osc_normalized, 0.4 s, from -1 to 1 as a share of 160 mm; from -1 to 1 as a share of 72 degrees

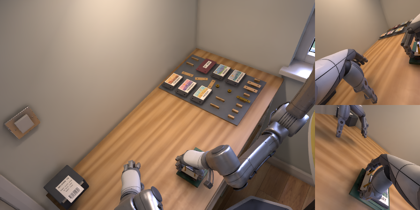R 439 -13 40, 2 -1 -100, 96 -29 2, 67, tips 12 9 134, 26 92 135, 7 92 135, -10 45 65. L 610 87 66, 5 -33 -94, -53 79 -31, 104, tips 9 10 133, 25 -112 135, 6 -113 135, -11 -113 131. Base. Camera 342 416 956, 28 -60 -75, -94 -33 -9

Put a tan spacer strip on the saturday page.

[0.004, -0.003, -0.027, 0.000, 0.000, 0.000, 0.00, 0.006, -0.001, -0.004, 0.000, 0.000, 0.000, 0.000, 0.000, 0.000, 0.000, 0.000, 0.000, 0.000, 0.000, 0.000, 0.000, 0.000, 0.000, -1.00, 0.000, 0.000, 0.000, 0.000, 0.000, 0.000, 0.000, 0.000, 0.000, 0.000, 0.000, 0.000, 0.000, 0.000, 0.000]
